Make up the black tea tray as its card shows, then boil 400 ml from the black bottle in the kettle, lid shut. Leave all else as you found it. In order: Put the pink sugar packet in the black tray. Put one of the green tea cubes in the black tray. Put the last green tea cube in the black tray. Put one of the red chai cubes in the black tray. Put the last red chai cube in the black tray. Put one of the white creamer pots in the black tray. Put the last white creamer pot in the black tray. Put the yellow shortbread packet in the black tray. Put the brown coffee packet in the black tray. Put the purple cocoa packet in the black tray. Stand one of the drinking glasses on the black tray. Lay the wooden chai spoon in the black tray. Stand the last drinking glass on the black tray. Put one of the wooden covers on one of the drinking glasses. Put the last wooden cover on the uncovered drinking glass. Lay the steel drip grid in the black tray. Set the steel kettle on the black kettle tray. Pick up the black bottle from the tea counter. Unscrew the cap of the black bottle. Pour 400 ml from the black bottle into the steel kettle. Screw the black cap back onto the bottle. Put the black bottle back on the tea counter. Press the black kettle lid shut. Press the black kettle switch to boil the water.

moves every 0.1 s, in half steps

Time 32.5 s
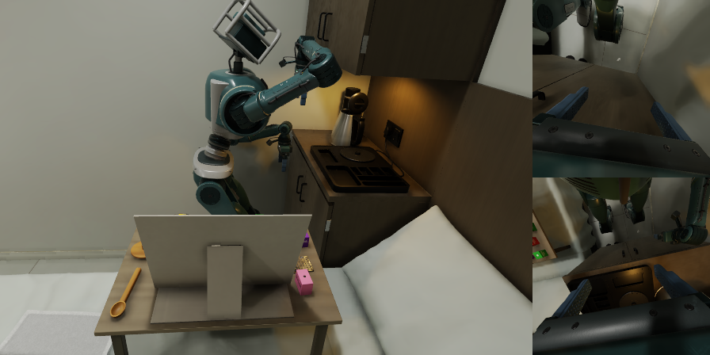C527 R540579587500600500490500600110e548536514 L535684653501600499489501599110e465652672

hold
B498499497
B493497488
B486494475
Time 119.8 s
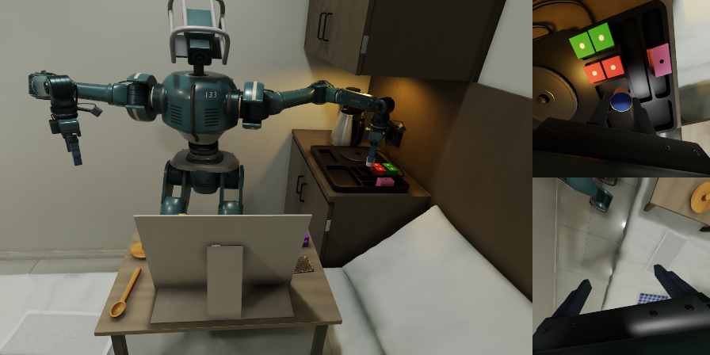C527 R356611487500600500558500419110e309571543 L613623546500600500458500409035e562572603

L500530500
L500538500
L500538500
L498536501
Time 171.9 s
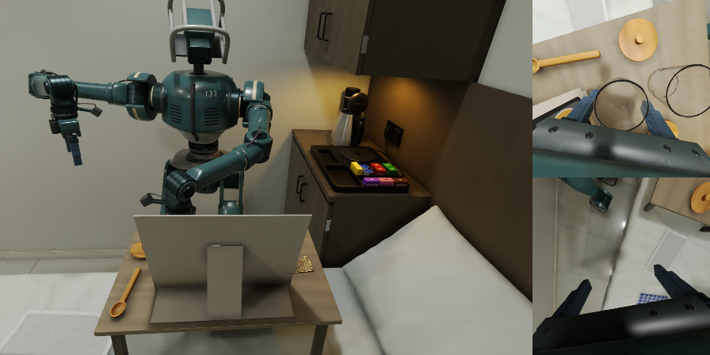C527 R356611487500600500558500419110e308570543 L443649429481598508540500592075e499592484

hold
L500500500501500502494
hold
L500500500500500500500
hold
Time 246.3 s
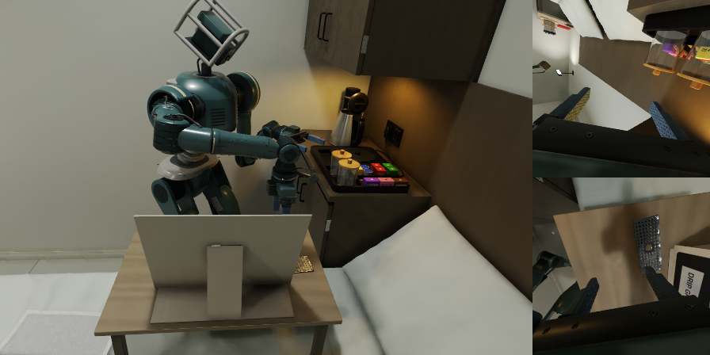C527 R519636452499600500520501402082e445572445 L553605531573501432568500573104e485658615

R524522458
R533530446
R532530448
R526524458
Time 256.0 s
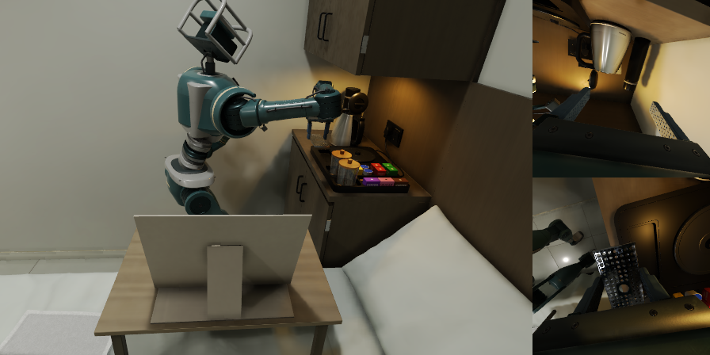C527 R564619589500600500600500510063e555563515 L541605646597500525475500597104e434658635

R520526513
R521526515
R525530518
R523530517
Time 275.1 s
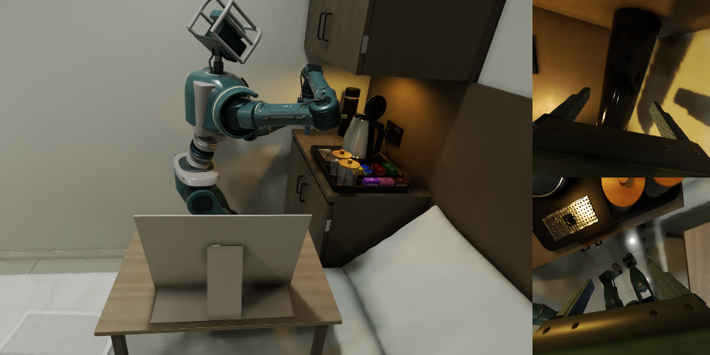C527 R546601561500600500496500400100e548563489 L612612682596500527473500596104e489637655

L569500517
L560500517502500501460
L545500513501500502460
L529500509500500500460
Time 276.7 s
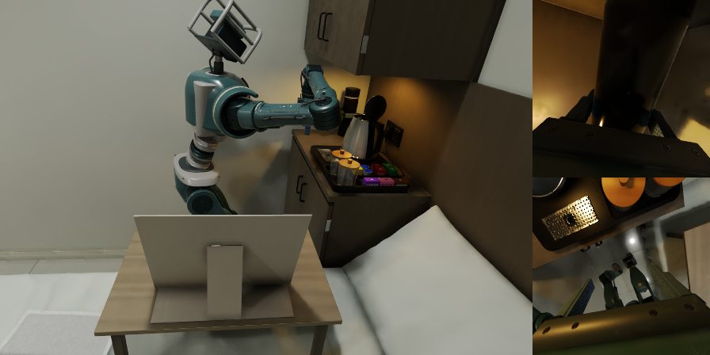C527 R547601562500600500496500400100e548564489 L626612686596501527473500596077e500625656

L465466462501508498500
L444470442501512498500
L426474424499516498500
L413476413499518498500
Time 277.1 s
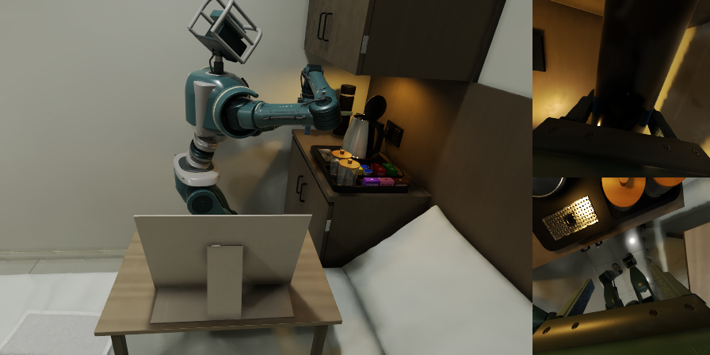C527 R547601562500600500496500400100e548563489 L615607675598502520480500598077e491634658

L410478410501518496500e435548513
L410478410501518496500e437542512
L412478409499520498500e442536507
L412478407499520498500e446530500
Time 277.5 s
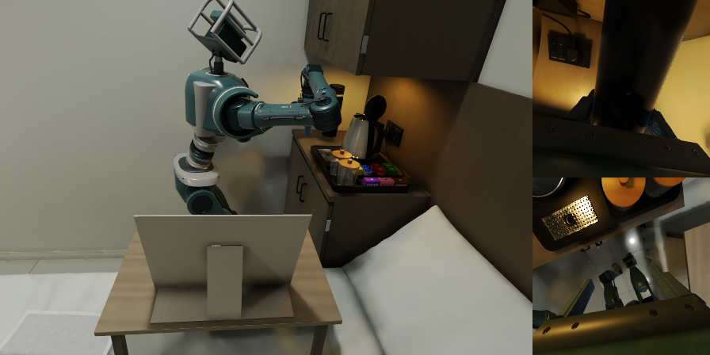C527 R546601562500600500496500400100e548564489 L597604657600501507493500600077e478643660

L413478405499520498500
L416482400499522498500
L420482399499522496500
L423486394499522496500
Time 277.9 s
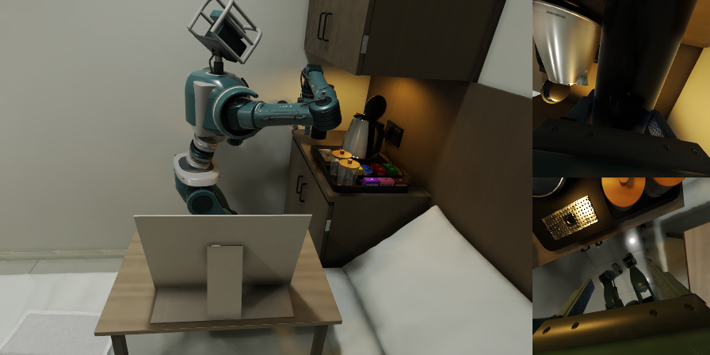C527 R546601562500600500496500400100e548564489 L579601636600501492508500600077e468648659

L425486394499524498500
L428488391499524498500
L432490390499524498500
L440492398499522498500
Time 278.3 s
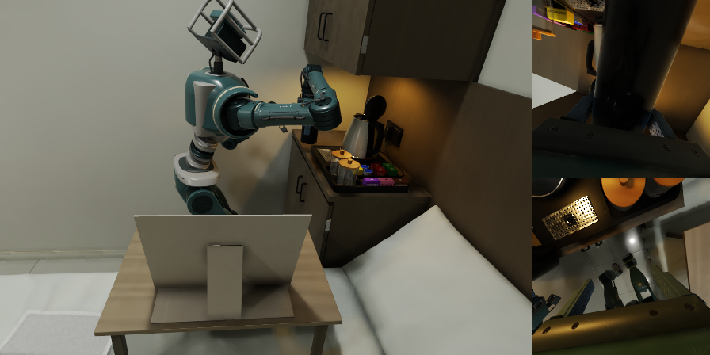C527 R546601562500600500496500400100e548564489 L565600614597501475525500597077e463652653

L449492410499520498500
L464494435499516498500
L477494460499510498500
L489494482
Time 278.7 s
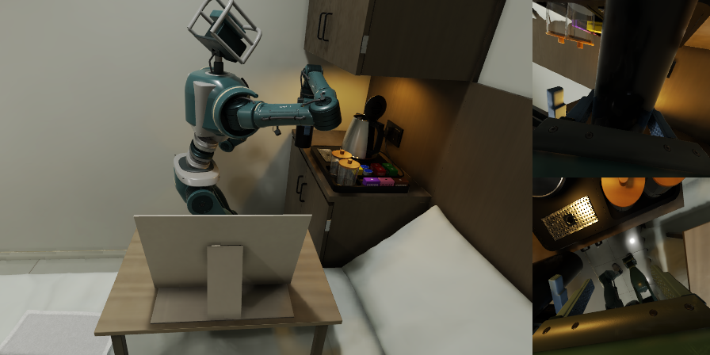C527 R546601561500600500496500400100e548564489 L557600600594500465535500594077e461653649

hold
hold
hold
hold
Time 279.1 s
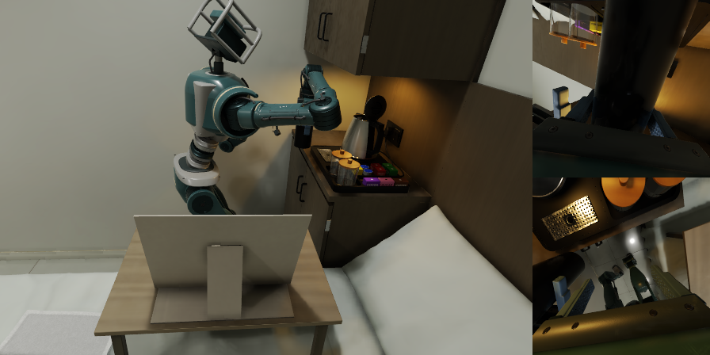C527 R546601561500600500496500400100e548564489 L557600599593500464536500593077e461653649

B498501505
B492503519
B484505536
B481505544
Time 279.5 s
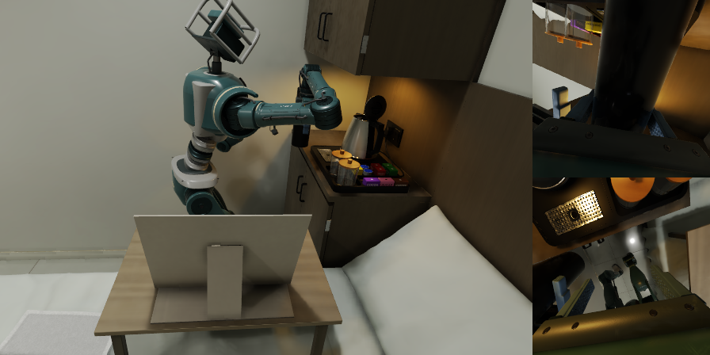C527 R544601566500600500501500400100e549564494 L553600604595500469531500595077e454653649

B483505538
B491503521
R502502499
hold
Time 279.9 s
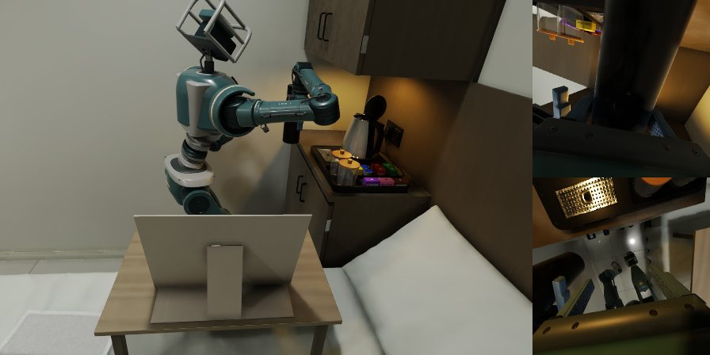C527 R539601573500600500508500400100e550564501 L545600611597500476524500597077e444653649

hold
hold
hold
hold
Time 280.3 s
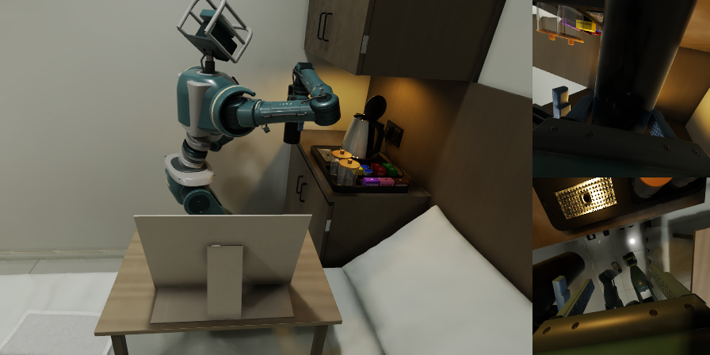C527 R540601573500600500508500400100e551564501 L545600611597500476524500597077e444653649

L500508500
L498520499
L498544499
L498562499
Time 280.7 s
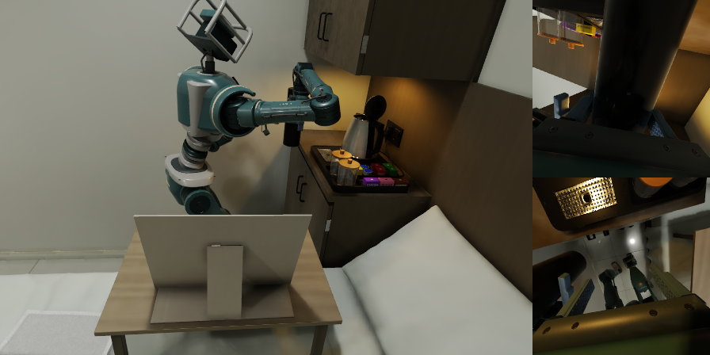C527 R540601573500600500508500400100e550564501 L545604611597500476524500597077e440654649

L499584498
L498590499500502500500
R498494509500504500500 L498586499
R499486519500510500500 L498572499
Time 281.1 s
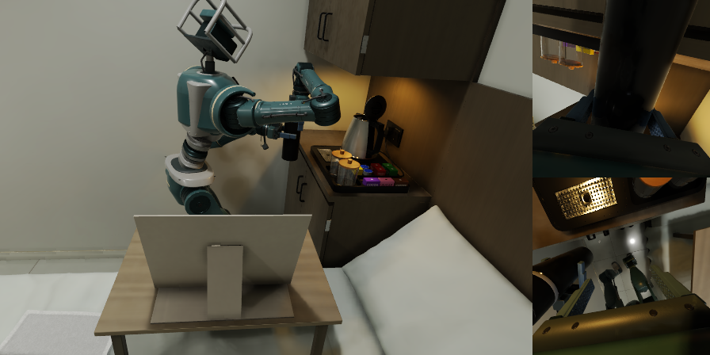C527 R540601573500600500507500400100e551563502 L545623611597500476524500597077e428655648

R498476540500520500500 L498550499
R499470558500528500500 L498530499
R497472577500534500500
R496476588500536500500
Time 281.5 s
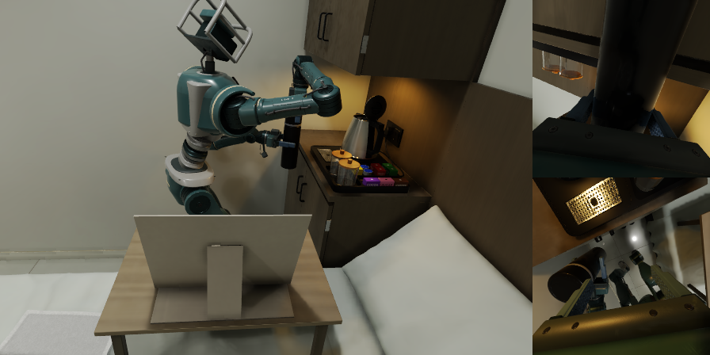C527 R539595585500600500489500401100e553558514 L545631611597500476524500597077e424656647

R496488594500536500500 L500494500
R496498596500534500500 L500496500
R496502588502530499500
R497502575501526498500
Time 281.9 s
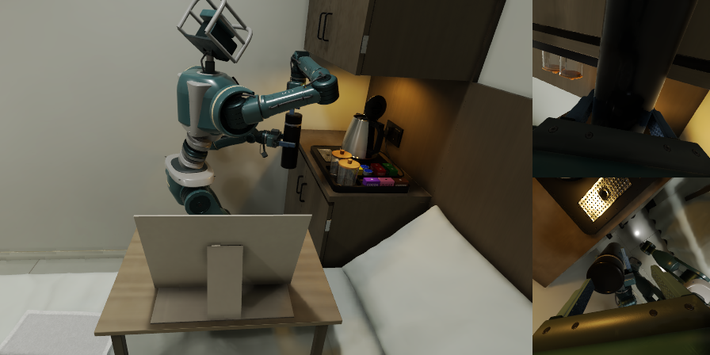C527 R538594604499600499465499406100e554554533 L545631611597500476524500597077e424656647

R498502554501518498500
R497502536502510499500
hold
R501500502500502500500
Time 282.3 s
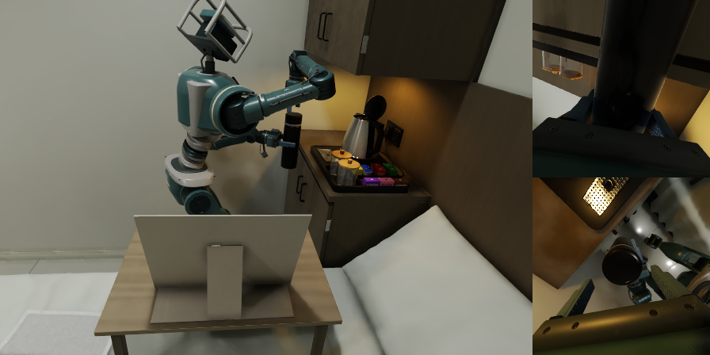C527 R538594612500600500456500410100e553553541 L545631611597500476524500597077e424655647

hold
hold
hold
hold
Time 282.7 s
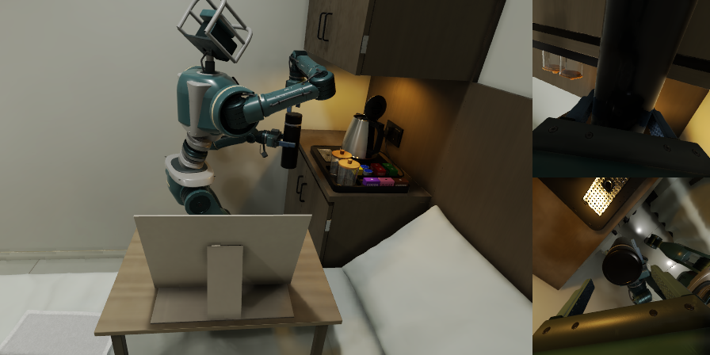C527 R538594612500600500456500410100e553553541 L545631611597500476524500597077e424655647

hold
hold
hold
R499508496
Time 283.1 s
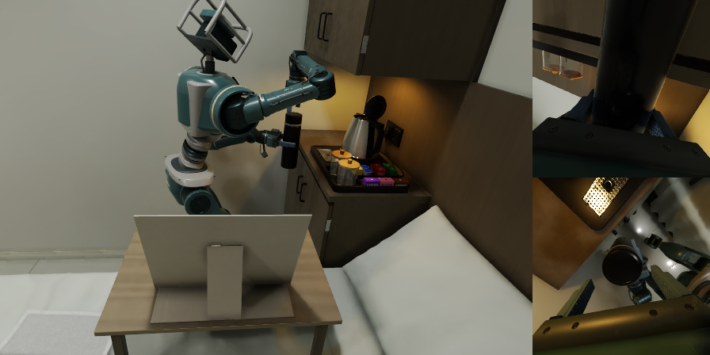C527 R538594612500600500456500410100e553553541 L545631611597500476524500597077e424655647

R500516494
R504530493
R504540493
R501544496
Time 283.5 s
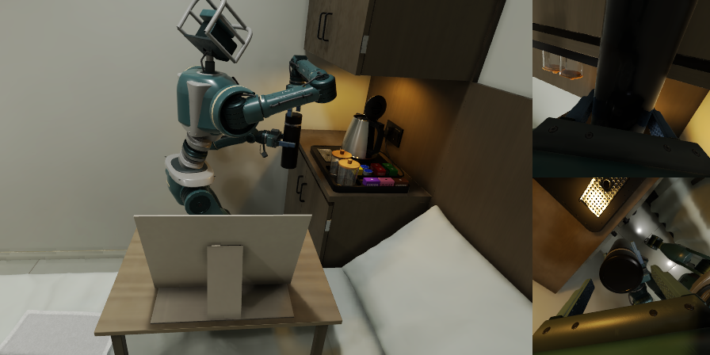C527 R539599611500600500456500410100e554556539 L545631611597500476524500597077e424655647

R499540498
R498534501
R500524500
R498512501
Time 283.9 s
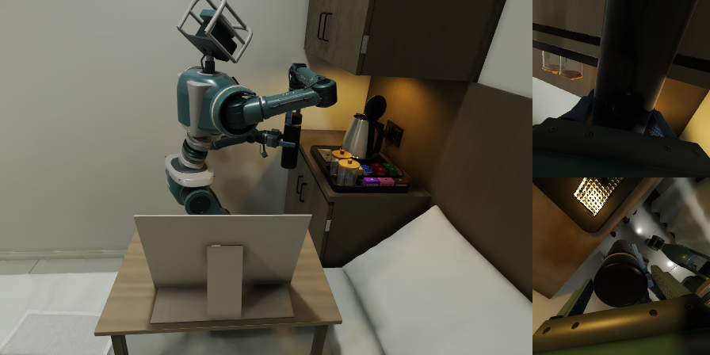C527 R539607611500600500456500410100e555559539 L545631611597500476524500597077e424655647

hold
hold
R499498498500500500460
R500498500500500500460
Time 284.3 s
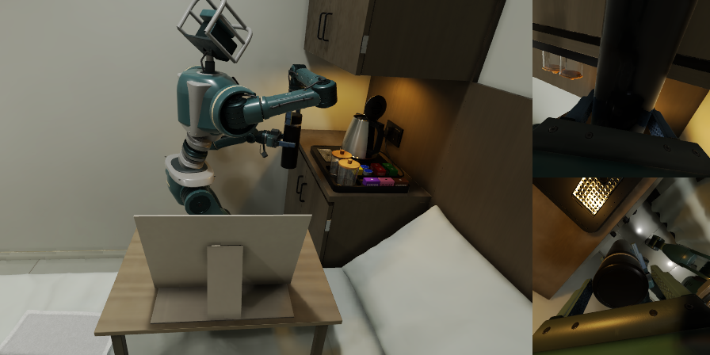C527 R539608611500600500456500410095e555559538 L545631611597500476524500597077e424655647

R500498500500500500460
R500500500500500500460
R499500498500500500460
R499500498500500500490
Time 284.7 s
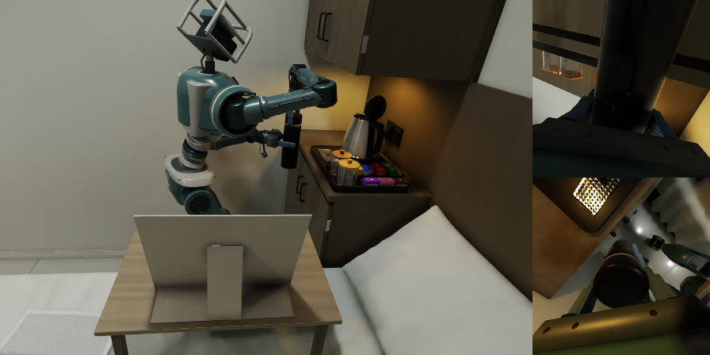C527 R539608611500600500456500410076e555559538 L545631611597500476524500597077e424655647

R498500499500500500490
R498500501500500500490
R498500501500498500500
R500500500500488500500
